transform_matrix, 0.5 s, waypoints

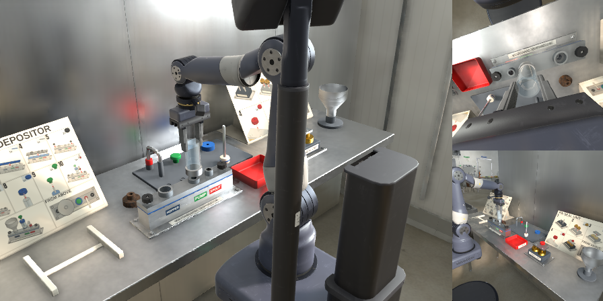R 412 24 1106, 0 -1 -100, 0 100 -1, 43. Base. Camera -495 692 1647, 67 -59 -45, -67 -74 -2
matrix: -1.000 0.000 0.005 0.412 0.000 1.000 -0.006 0.024 -0.005 -0.006 -1.000 1.106; gripper: 0.043
base: 0.000 0.000 0.000

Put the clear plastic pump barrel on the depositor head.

matrix: -1.000 0.000 0.004 0.412 0.000 1.000 -0.005 0.027 -0.004 -0.005 -1.000 1.088; gripper: 0.034
